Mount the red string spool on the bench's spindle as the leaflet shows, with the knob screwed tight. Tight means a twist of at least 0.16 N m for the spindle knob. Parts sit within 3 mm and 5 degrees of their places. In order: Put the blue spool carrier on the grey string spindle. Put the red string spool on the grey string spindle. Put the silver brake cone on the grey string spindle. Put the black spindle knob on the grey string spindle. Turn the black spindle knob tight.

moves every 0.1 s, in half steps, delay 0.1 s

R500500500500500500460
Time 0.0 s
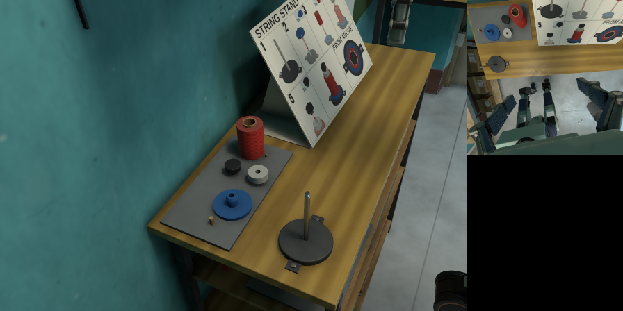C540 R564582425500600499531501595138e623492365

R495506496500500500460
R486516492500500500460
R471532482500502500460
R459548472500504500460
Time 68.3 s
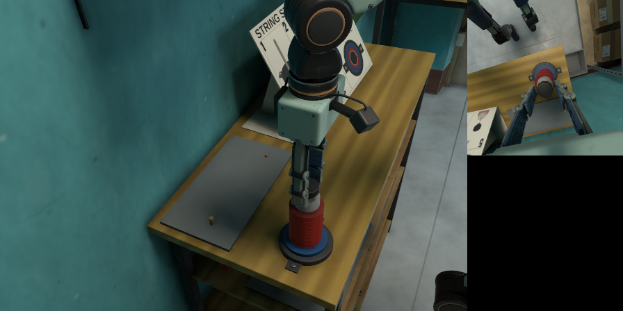C540 R520621370500600500454500411046e595504379

hold
R500500500500508500485
R500500500500520500500
R500500500500550500500
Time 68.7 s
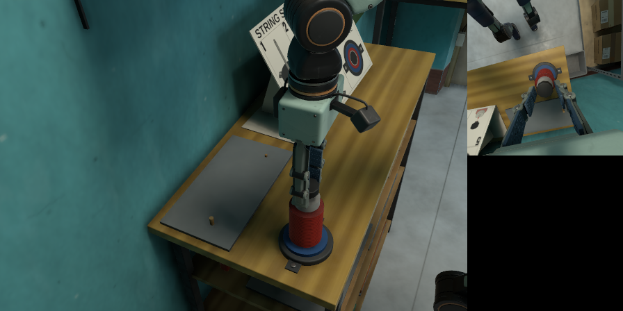C540 R520621370500600500450500413041e594504379

R500500500499578502500
R500500500499598502500
R498500499500606500494
R498500499499610502500
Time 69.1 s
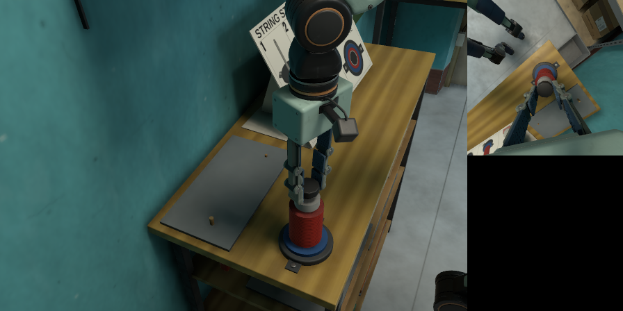C540 R520621371500600500409500458036e594503374

R498498499499610502500
R498498499499608502500
R498498499499610502500
R498498499499610502500
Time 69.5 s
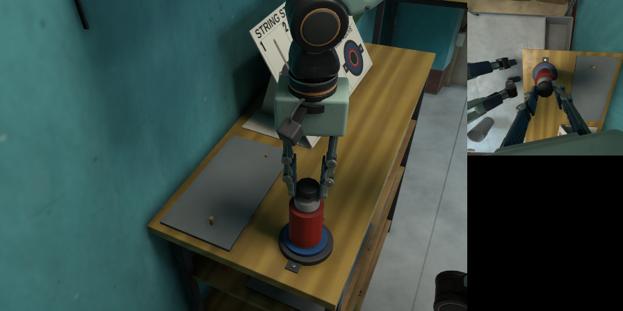C540 R521621371500600500408500539036e593502369

R497498497500610503500
R497498497500608503500
R497498497500608503500
R496498499500608503500
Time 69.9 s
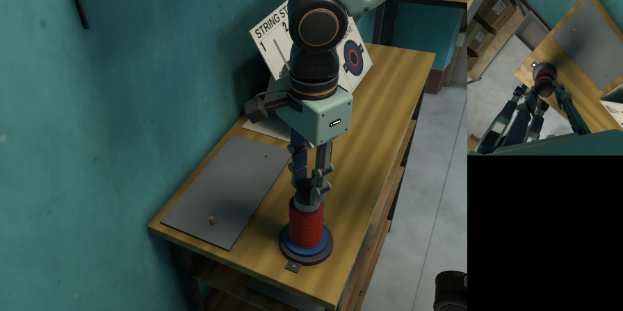C540 R521621371500600500468500595036e593501364

R497498500500608503500
R497498500500610503500
R497498500500604500500
R497498500500578500500
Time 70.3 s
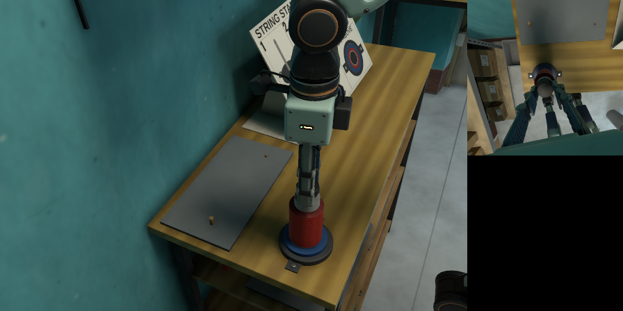C540 R521621370500600500548500588036e592501359

R497498500500550503500
R497498500500538503500
R497498500500536500500
R497498500500536500500
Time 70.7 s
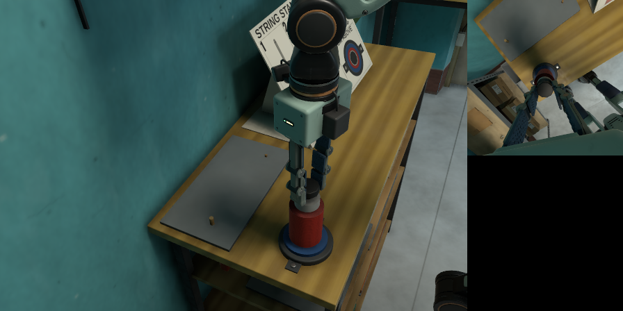C540 R521621370500600500579500562036e592501357

R499498502500542503500
R499498502500566503500
R499498502499594502500
R499498502499608502500
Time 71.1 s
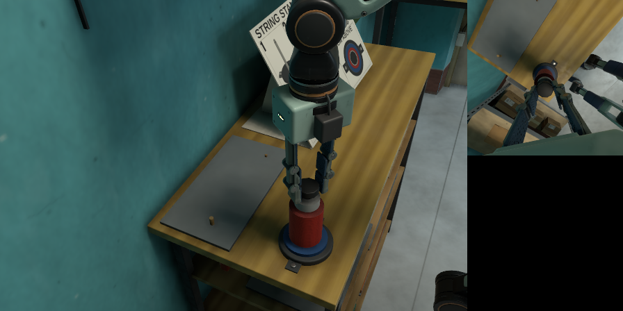C540 R521621370500600500597500523036e591502355

R499498502500606503500
R499498502502582501500
R499498502502556501500
R500498503502546501500
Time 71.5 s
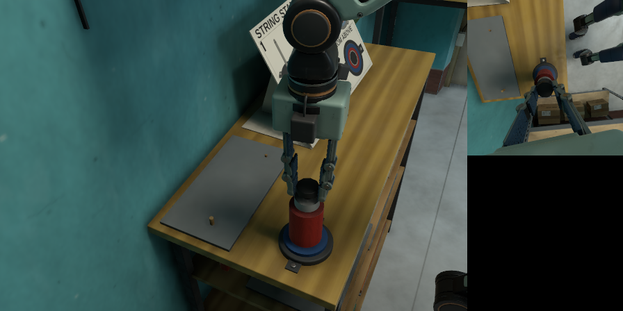C540 R520621370501600500589499455036e591502351

R500498503502546501500
R500498503502546501500
R502498501502544501500
R502498501502544501500
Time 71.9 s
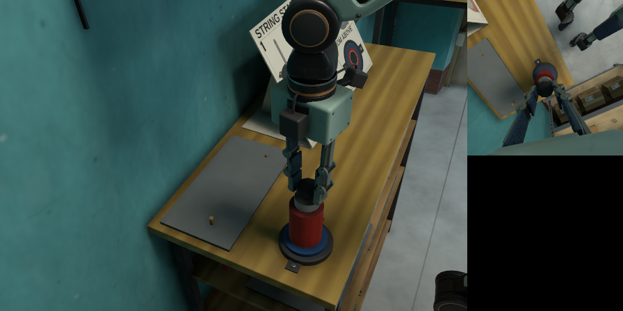C540 R520621370501600500568499427036e590502349

R502498501502542501500
R500500500500494500500
hold
hold
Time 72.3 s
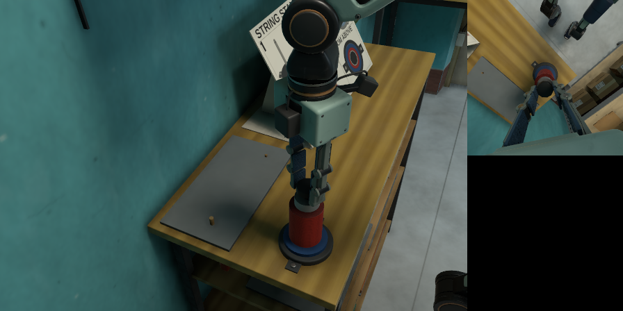C540 R520621370500600500559500419036e590503349

hold
hold
R500500500500522500492
R500500500500542500500
R500500500500530500500
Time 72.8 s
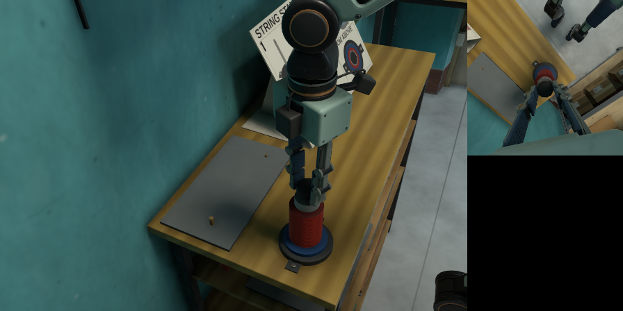C540 R520621370500600500551500414036e590503348

R500500500500512500500
hold
hold
hold
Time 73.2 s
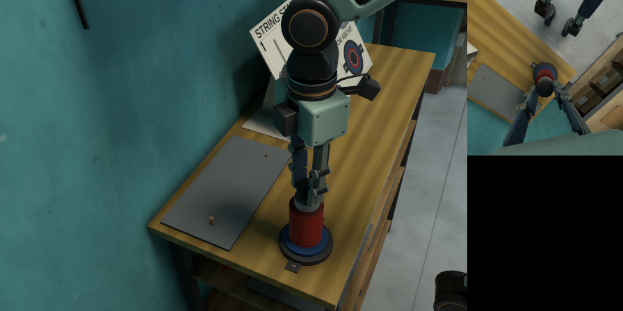C540 R520621370500600500543500410036e590503347

hold
R500500500500502500519
hold
hold
hold
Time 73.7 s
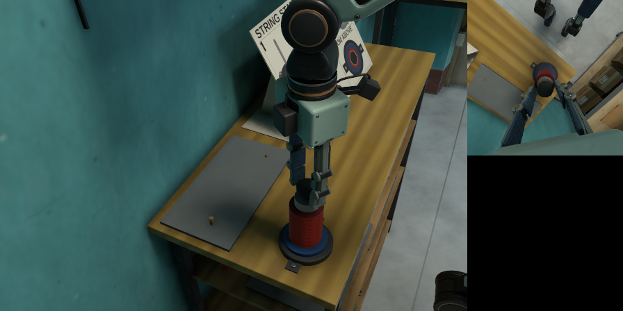C540 R520621370500600500542500409055e590503347

hold
hold
R500492500
R500482500
R503464500
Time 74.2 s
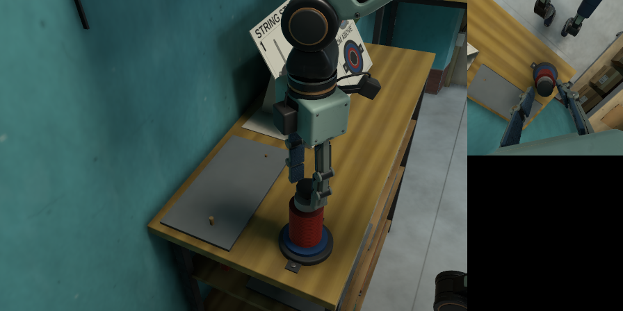C540 R520619370500600500542500409055e591502347

R507444498
R523436488
R547442474
R563456469
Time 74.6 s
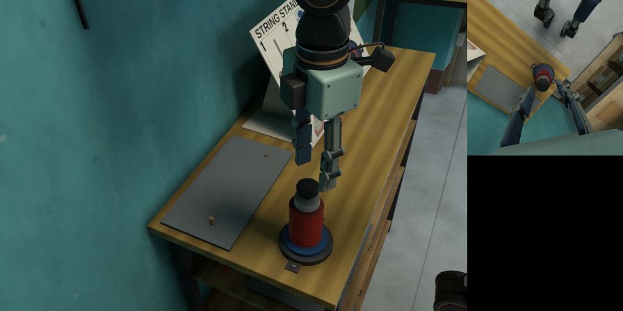C540 R526606367500600500542500409055e602497348

R569472465
R561484469
R550490473
R536492480
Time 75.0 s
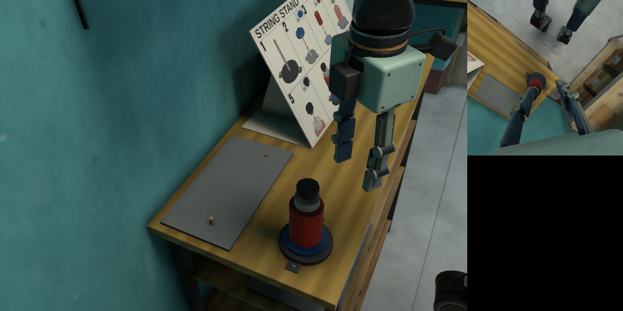C540 R539602360500600500542500409055e617492351

R523496488
R512498494
hold
hold
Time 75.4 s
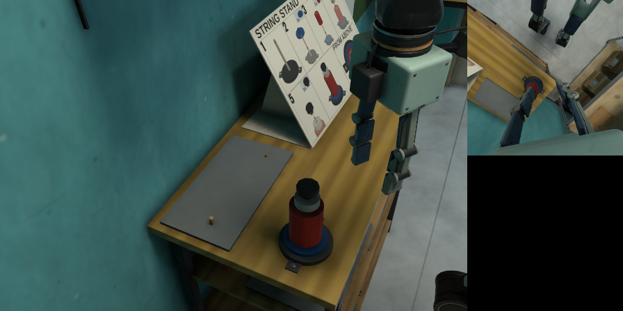C540 R542601358500600500542500409055e621491352

hold
hold
hold
hold
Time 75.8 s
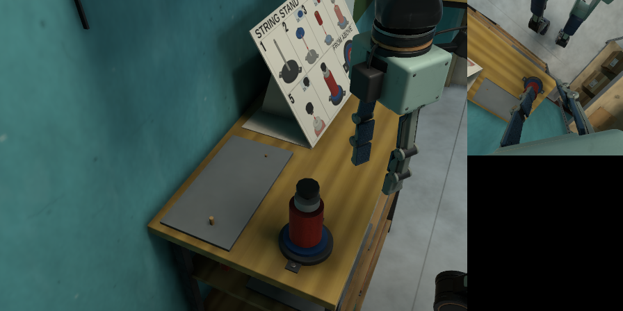C540 R542601358501600500542500409055e620491352

hold
hold
hold
hold
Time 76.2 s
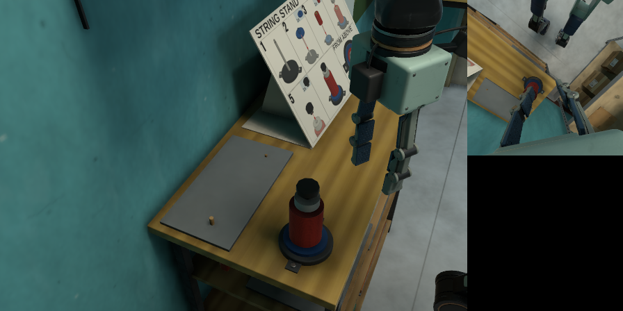C540 R542601358501600500542500409055e620491352

hold
hold
hold
hold
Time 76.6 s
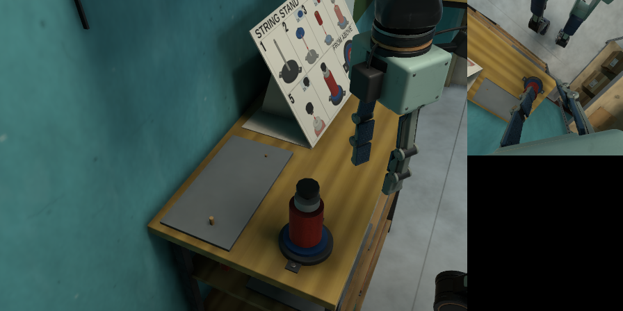C540 R542601358501600500542500409055e620491352

done
